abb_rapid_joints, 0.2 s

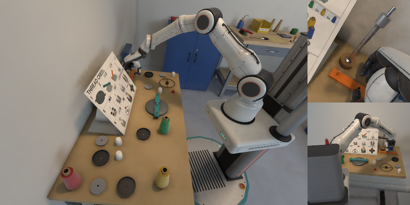R joints 54 51 74 33 35 -75, 575 -557 39, -1 2 -100, 94 -34 -2, 22, tips 24 36 155, 24 97 156, 9 61 105, -14 57 94, -30 55 85. Torso joints 508. Base. Camera 634 458 666, -18 -72 -66, -98 18 8
MoveAbsJ [54.3,51.3,74.0,32.8,35.4,-75.2], vmax, fine, tool0;
g_MoveTo 21.9;
Set_thumb [23.6,36.2,154.7];
Set_index [23.7,97.2,156.4];
Set_middle [8.8,61.4,105.1];
Set_ring [-13.8,57.3,93.9];
Set_little [-30.5,55.1,84.6];
Set_torso [508.0];
Set_base [0.0,0.0,0.0];

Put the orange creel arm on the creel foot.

MoveAbsJ [53.9,52.2,73.8,34.8,33.8,-76.4], vmax, fine, tool0;
Set_thumb [23.7,36.3,154.7];
Set_index [23.1,97.6,156.0];
Set_middle [8.8,61.5,104.9];
Set_ring [-13.8,57.4,93.1];
Set_little [-30.2,55.1,84.7];
Set_base [0.1,0.0,0.0];
